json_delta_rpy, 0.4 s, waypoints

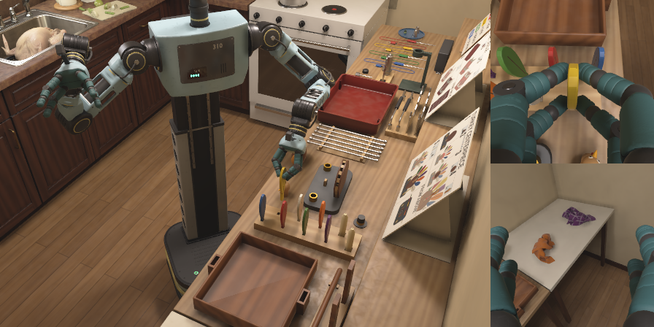R 437 -451 549, 95 -19 -24, -23 -97 -13, 112, tips 19 -66 131, 19 66 131, -19 66 131, -19 -66 131. L 493 125 189, 50 -52 -69, -72 -69 -1, 3, tips 19 10 130, 19 -9 131, -19 -9 131, -19 9 131. Base. Camera 1558 -401 1168, -74 27 -62, 35 94 -1

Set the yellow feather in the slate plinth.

{"right": {"position": {"x": -0.5, "y": 0.8, "z": 0.4}}, "left": {"position": {"x": -28.6, "y": 91.6, "z": 102.5}, "rotation": {"roll": -6.1, "pitch": -5.6, "yaw": 1.1}, "grip": 0.00, "thumb": {"thumb_x": 0.0, "thumb_y": -9.0, "thumb_z": -3.9}, "index": {"index_x": 0.0, "index_y": 15.0, "index_z": -7.0}, "middle": {"middle_x": 0.0, "middle_y": 17.0, "middle_z": -8.3}, "ring": {"ring_x": 0.0, "ring_y": -17.2, "ring_z": -8.2}}}
